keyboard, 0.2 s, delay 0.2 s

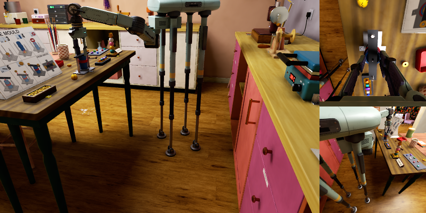R -489 298 1399, -1 100 0, -97 -1 23, 38. Base. Camera 1285, 0 43 90, 100 1 0

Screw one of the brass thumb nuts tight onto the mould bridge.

> a1 r13 w1
